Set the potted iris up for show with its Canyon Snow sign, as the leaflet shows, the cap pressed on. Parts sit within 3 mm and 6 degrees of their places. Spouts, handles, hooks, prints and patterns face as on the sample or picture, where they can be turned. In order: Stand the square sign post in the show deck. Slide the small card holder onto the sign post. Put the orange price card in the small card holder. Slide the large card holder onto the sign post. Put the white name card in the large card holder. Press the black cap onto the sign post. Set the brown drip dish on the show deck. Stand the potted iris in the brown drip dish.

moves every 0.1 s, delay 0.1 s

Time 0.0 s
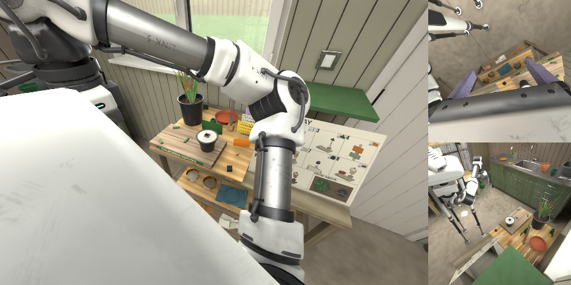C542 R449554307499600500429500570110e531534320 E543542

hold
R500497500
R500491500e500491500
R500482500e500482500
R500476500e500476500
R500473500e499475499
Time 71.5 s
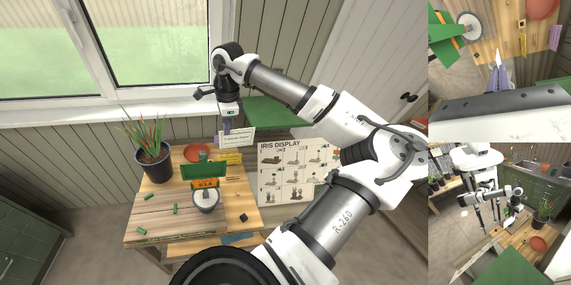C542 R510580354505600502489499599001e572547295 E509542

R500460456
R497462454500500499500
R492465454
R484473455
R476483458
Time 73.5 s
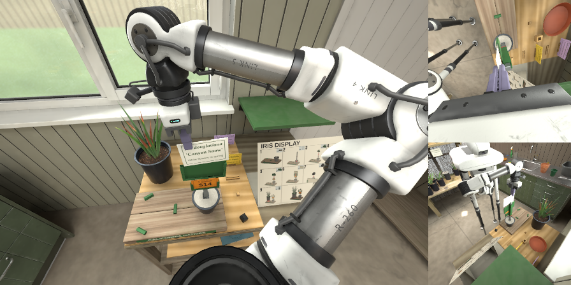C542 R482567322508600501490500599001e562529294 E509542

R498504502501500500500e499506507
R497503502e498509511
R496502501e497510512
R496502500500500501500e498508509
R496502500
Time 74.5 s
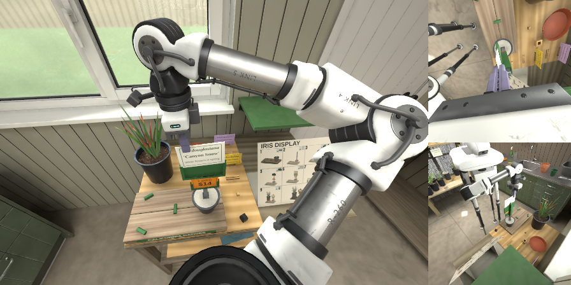C542 R481570323503600501490499599001e563536298 E509542

R503503500499500503500
R502502500
hold
hold
hold
R500505500
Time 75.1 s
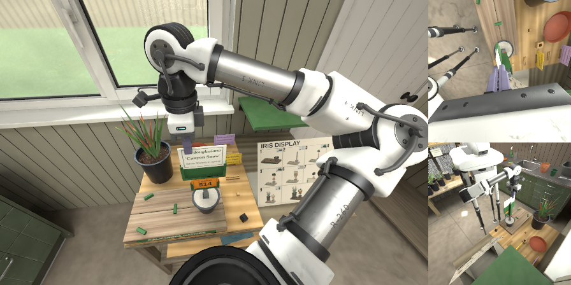C542 R482571322499600501490499599001e565539298 E509542

R500511500
R500516500501499500500
R500519501
R501519500
R501517500
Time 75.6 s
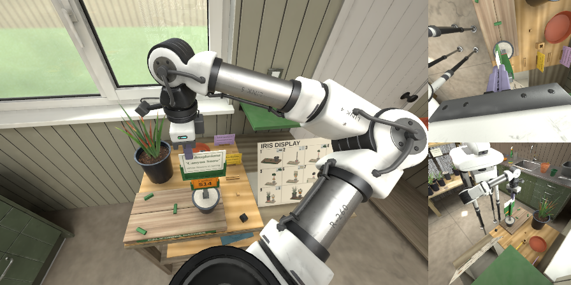C542 R482577322499600501489499599001e567542298 E509542

R500512500
R500509500500500500515
R500505500
hold
hold
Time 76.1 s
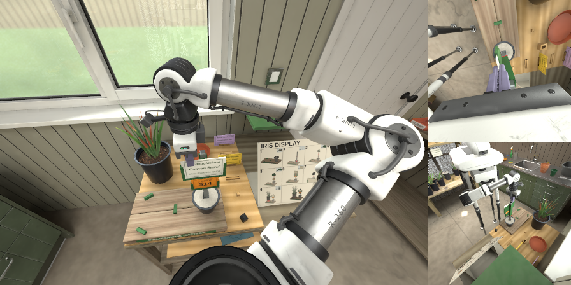C542 R482584322499600501489499599007e568544298 E509542

hold
hold
hold
hold
hold
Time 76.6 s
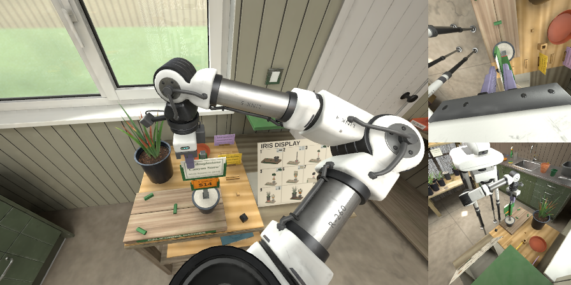C542 R482584322499600501489499599016e568545298 E509542

R500495500
R500488500
R500478502500503500500
R502471503500507500528
R514474504500511500500
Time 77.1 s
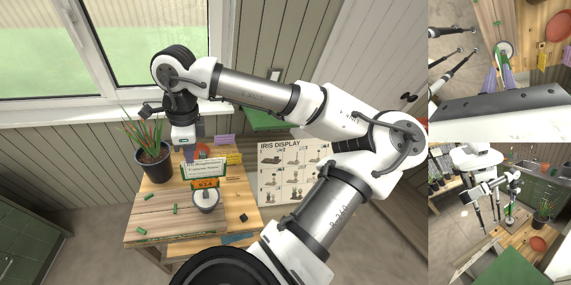C542 R482577323499600501492499600016e567542298 E509542

R528482504500515500500
R542495503500518500500
R550506502499518500500
R551518500499519500500
R548527499500519500500e526519458
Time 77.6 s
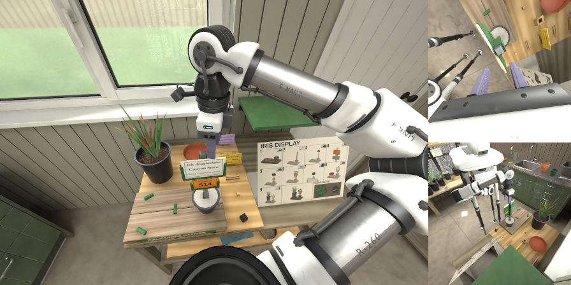C542 R501573325499600501521499598044e575542285 E509542

R540537497500518500500e520508452
R531544495500517500500e515507457
R523549495500516499500
R517553495500515500500
R513554495500514500500
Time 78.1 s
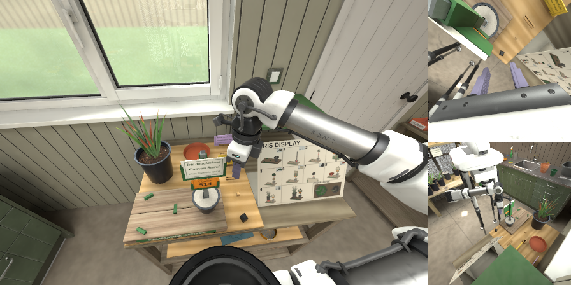C542 R518595322499600501551500586044e585550264 E509542

R512554495500513500500
R512554495500513500500
R512554496500513500500
R511554497500512500500
R511554497501512500500
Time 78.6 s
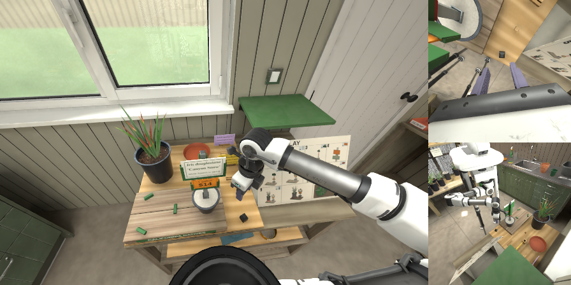C542 R525624320499600500570501571044e589562256 E509542

R509554495501512500500
R508553495500512499500
R506547495500511499500
R504539495500509500500
R503527496500506500500
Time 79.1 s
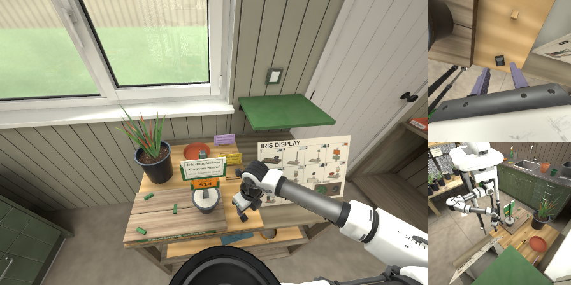C542 R529651317499600501583500555044e591574253 E509542

R502517498501504500500
R501508499e499508498
Re500504498
hold
hold
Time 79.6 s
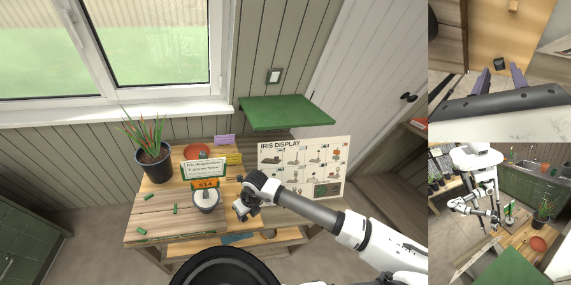C542 R529658316499600501586500551044e591580251 E509542

hold
hold
R500504500
R499508500
R499514500
R499518500500499500500
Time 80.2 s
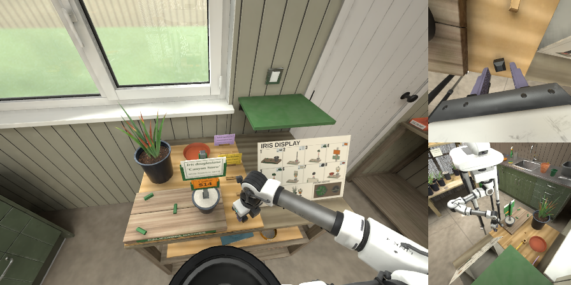C542 R529660316499600501586500551044e591580252 E509542

R499516500
R500511500
R501505500
hold
hold
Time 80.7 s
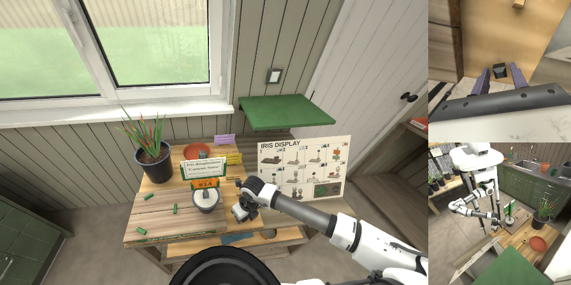C542 R529666316499600501586500552044e591584253 E509542

R500500500500500500460
R500500500500500500460
R500500500500500500460
hold
R500500500500500500471
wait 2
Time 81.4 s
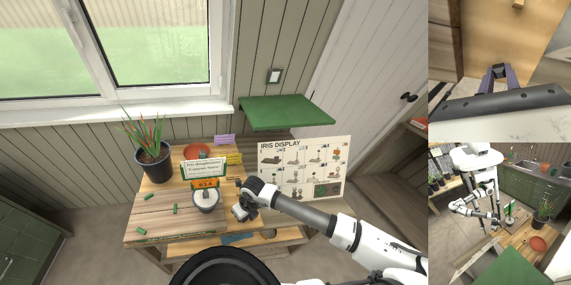C542 R529666316499600501586500552024e591584253 E509542

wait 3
R500495500
R500489500
R500480501500501500500
R501471502500502500500e500487498
R501460504500504500500e500482497
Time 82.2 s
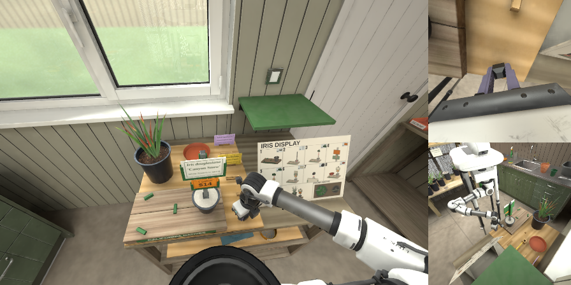C542 R529660317499600501586500551024e591581252 E509542

R501452504499506500500e500477498
R500448503499509500500
R499447500500511500500
R499446498500512500500
R498446496499513500500
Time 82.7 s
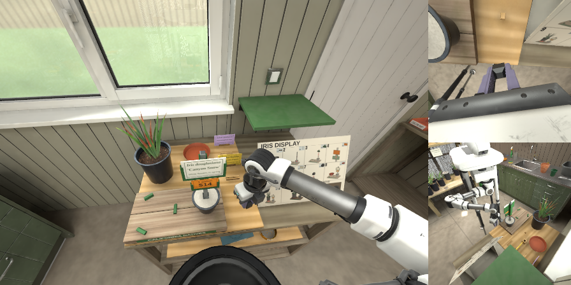C542 R529634318499600501593500538024e591569250 E509542

R496446497499514501500
R495445500500514501500
R495445503500514500500
R493446505499513500500
R491447508499513500500
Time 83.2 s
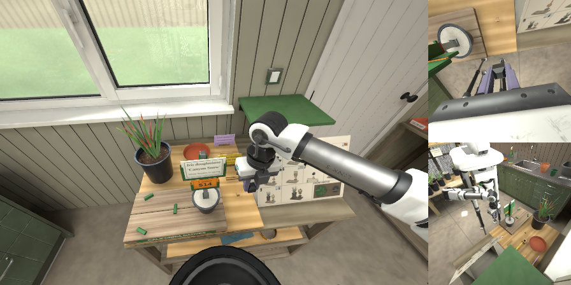C542 R527605317499600501599500514024e588553248 E509542

R489448510500512500500
R484449511500510500500e487473517
R477452512500508501500e489485530
R469459513e487485537
R461467513500499500500e484487544
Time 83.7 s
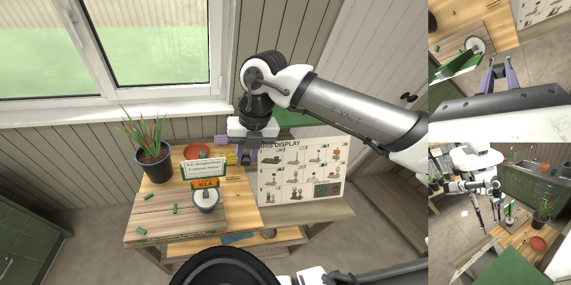C542 R519578323499600500600501496024e582539257 E509542

R454477511500494499500e482490549
R451487509500491500500e479492548
R456499506500492500500e482501545
R464507504500493501500e486508539
R476510502501495501500e491506524
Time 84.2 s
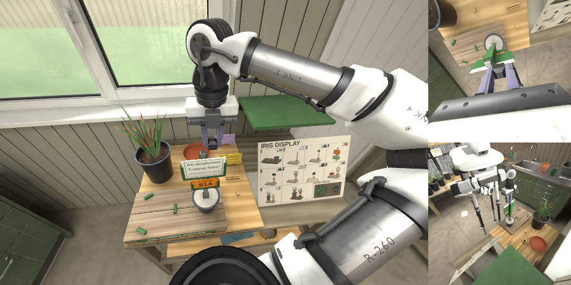C542 R496570327500600500600500507024e572534281 E509542

R487509501
R494505499500499500500
hold
hold
R501500501
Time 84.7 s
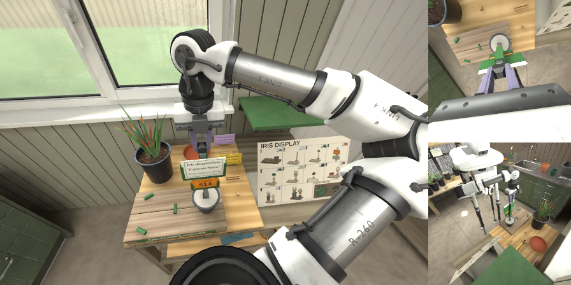C542 R490574328499600500599501511024e570535288 E509542

hold
R501502500
R501504500500501500500
R500506500
R500506500
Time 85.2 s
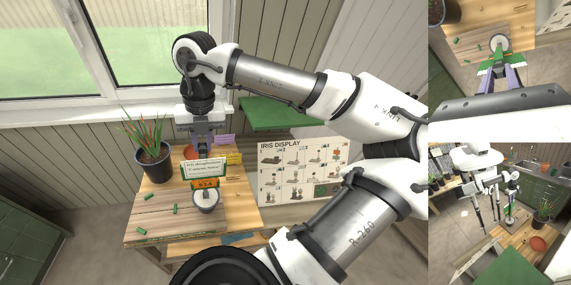C542 R491575328499600500599501510024e570536288 E509542

R500506500
R500506500
R500506500
R500506501
R500505501
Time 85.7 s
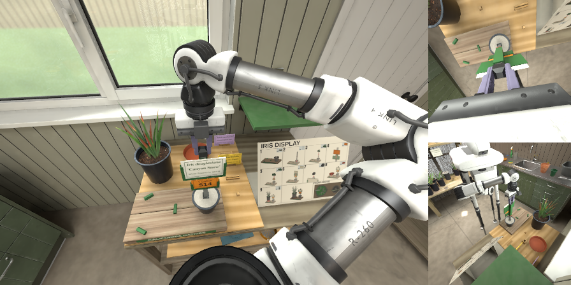C542 R491578328499600500599501510024e571537288 E509542

R500505500
R500506500
R500508500
R500510500
R501513501
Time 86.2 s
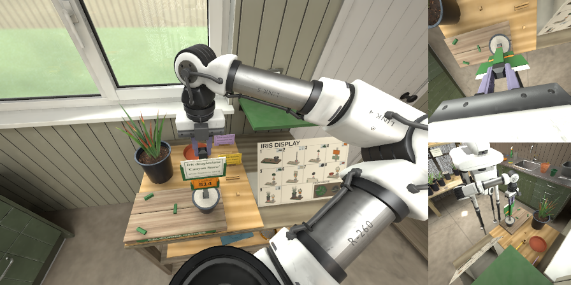C542 R491579328499600501599501510024e571538288 E509542

R501514501
R500501501500500500500
hold
hold
R500501499500500500500
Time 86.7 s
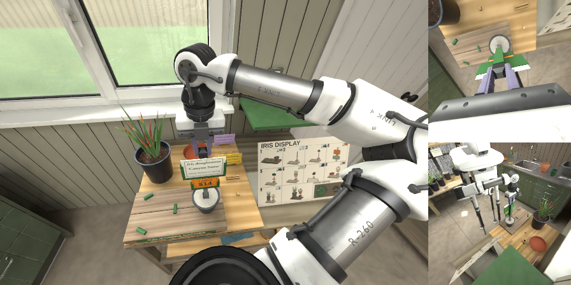C542 R491579328499600500600501510024e571537287 E509542

hold
hold
R500500501498500500500
R500499501497500500500
R500498501497500500500
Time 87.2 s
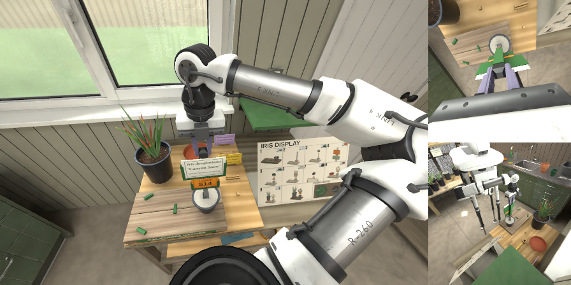C542 R491579328499600500600501510024e571537288 E509542

R500497500497500500500
R500497499497500500500
R500499499
R500501498
R500502498
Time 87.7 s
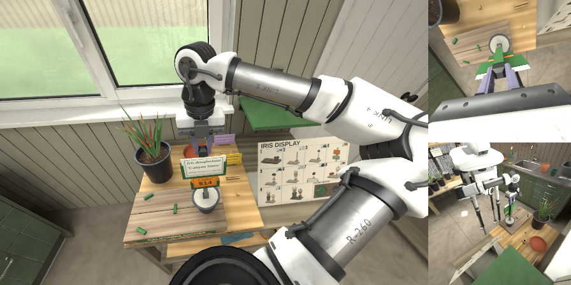C542 R491578329499600498600501510024e570537288 E509542

R500502498
R500502498497500500520
hold
hold
hold
hold
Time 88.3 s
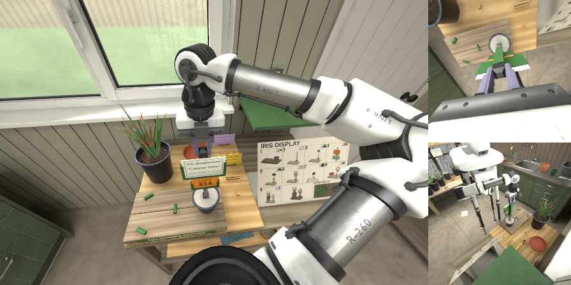C542 R491579328499600498600501510031e570537289 E509542

hold
hold
hold
hold
hold
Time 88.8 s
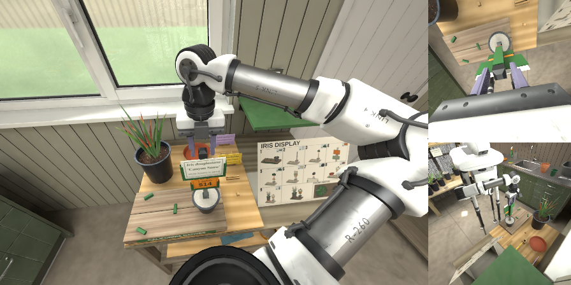C542 R491579328499600496600501510044e570537289 E509542

hold
R500495500
R500488500
R499480503500496499500
R497477508501492498480
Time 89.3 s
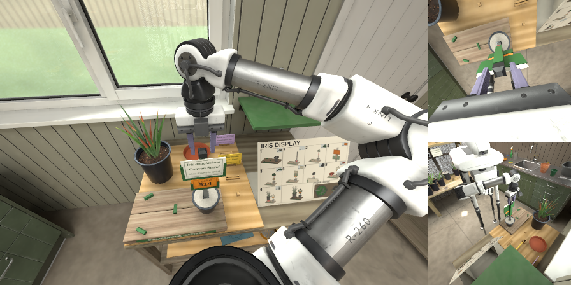C542 R491576328499600496599501510044e570536289 E509542

R494490519501485497500
R491509529502479496500
R491528536502476495500
R492540537503476495500
R493546536504476496500
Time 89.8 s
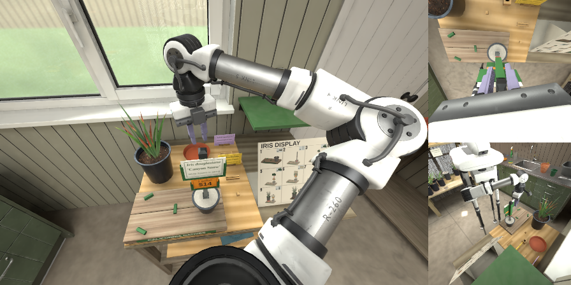C542 R487579341507600499590494542024e563538299 E509542

R494547535505477496500
R497549534505476496500
R499551532505476497500
R500552530505476497500
R501552529506476498500
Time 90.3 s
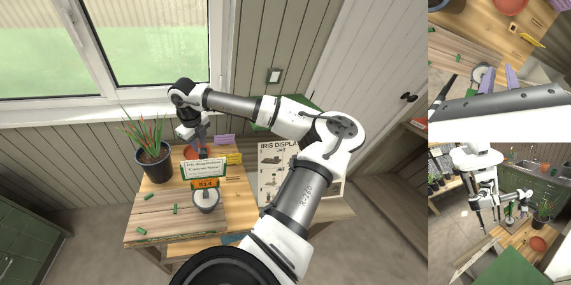C542 R485605359512599511563484576024e560551311 E509542

R499552528506475498500
R498552529506476499500
R494551530506476499500
R491550530506476500500
R487550530506477500500
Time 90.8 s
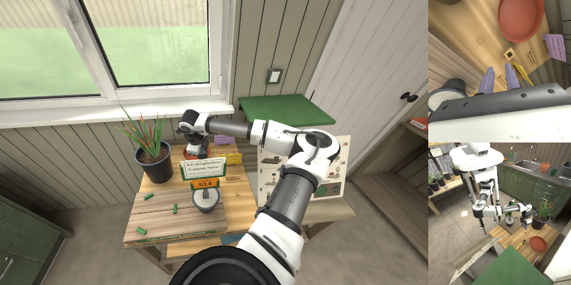C542 R484632374507596525525474593024e560566316 E509542

R485548529506478501500
R485543525505481501500
R487537519504485501500
R491526513503490501500
R494516507502494501500
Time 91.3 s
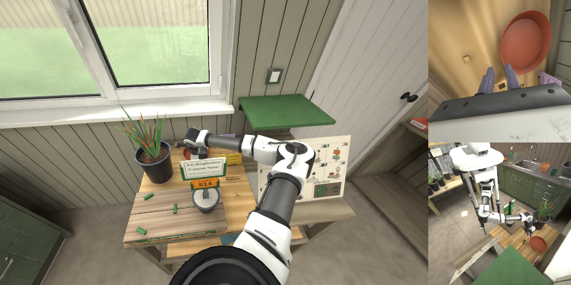C542 R477654387497594534493466594024e555579320 E509542

R497507504
R499503501
hold
hold
R500503502
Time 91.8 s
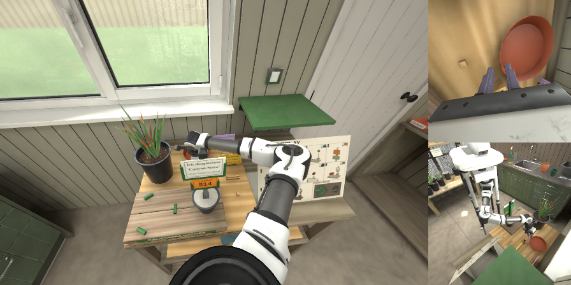C542 R476657388495594535490465593024e554582321 E509542

R499507504501499500500
R498513505
R499517506
R499515506e497512501
R500510504
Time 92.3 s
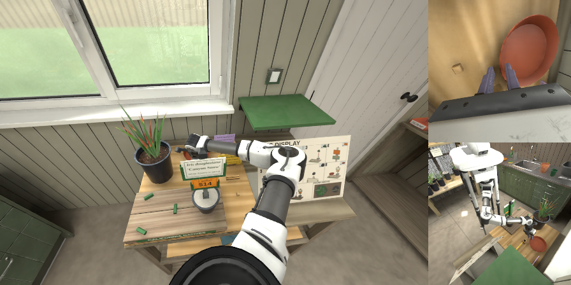C542 R475663391495593536489464593024e553585322 E509542

R500505502
hold
hold
R500500500500500500476
hold
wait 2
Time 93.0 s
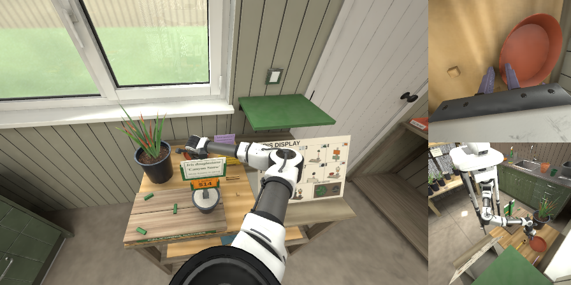C542 R475665392495593536489464593024e552587322 E509542

hold
hold
hold
hold
R500495500
R500488500
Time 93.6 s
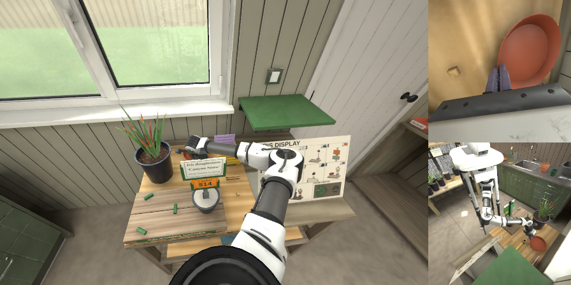C542 R475664392495593536489464592004e552587322 E509542

R502477499500502501500
R505468496500504500500
R510458491500507500500
R513452487500509500500
R518451484500510500500
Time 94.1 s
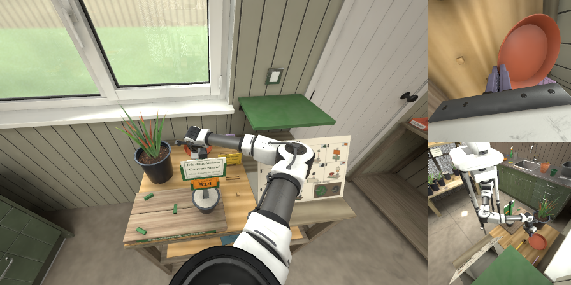C542 R478649389497593536496464593004e555580321 E509542

R520451482500510500500
R521452482500510500500
R521451482499510500500
R520451481499510500500
R520451481500510499500e512477482
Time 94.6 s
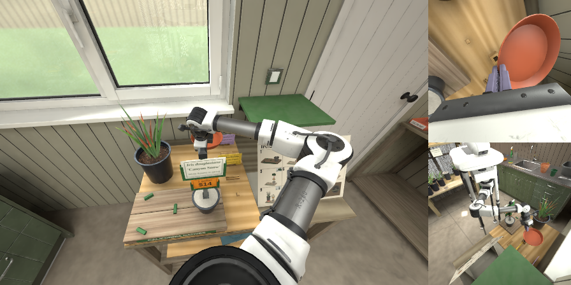C542 R489623380503593535513465593004e563564312 E509542

R520451482500510499500e511477481
R520451482500510500500
R520451482500510500500
R520451481500510500500
R520451482500509500500
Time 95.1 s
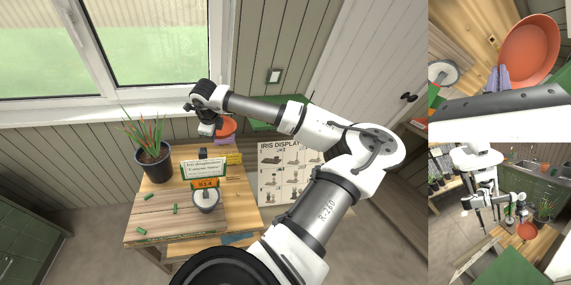C542 R499597370510593534530464589004e569551301 E509542

R520452482499509500500
R520452482499510499500
R520453482500510499500
R517458483500508500500
R515465486500507500500
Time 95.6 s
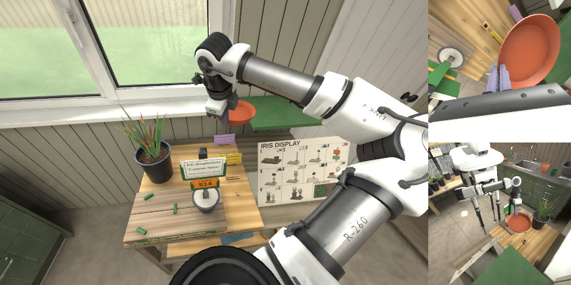C542 R510571360516594532544465582004e571539289 E509542

R510476491500505500500
R506486494
R503494498500501500500
hold
R500500500
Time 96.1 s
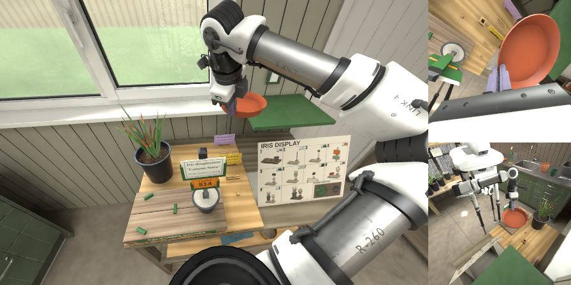C542 R514562356518594530550465579004e571534284 E509542

hold
hold
B497503500
B493509500
B488515500
B483521500
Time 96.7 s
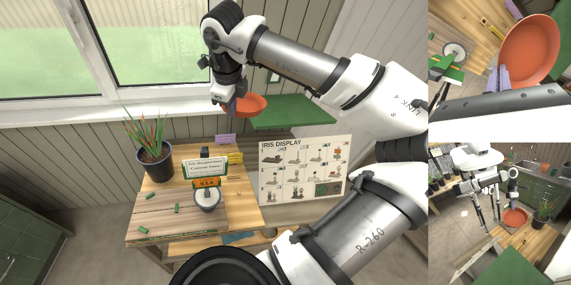C542 R514562356518594530550465580004e571534284 E509542

B478526500
B474531500
B471535500
B468539501
B466541501
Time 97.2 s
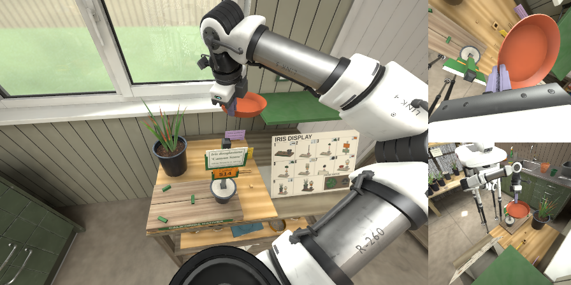C542 R514562356518594530550465579004e573534285 E509542

B465542500
B465542500
B466542500
B467540500
B469538500
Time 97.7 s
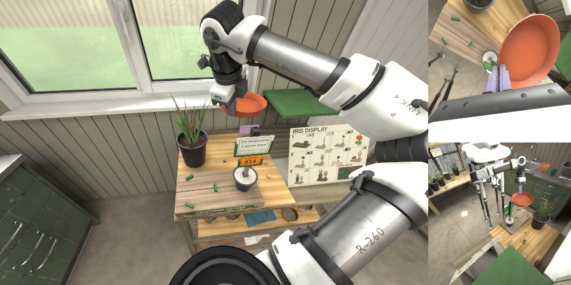C542 R514562356518594530550465579004e573534285 E509542

B472534500
B475530500
B479525500
B484520501
B489514501
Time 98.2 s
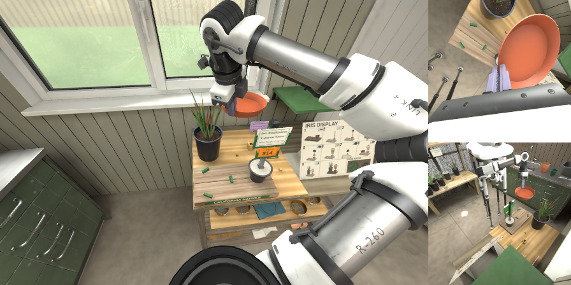C542 R514562356518594530550465579004e571534284 E509542

B494508500
hold
hold
hold
hold
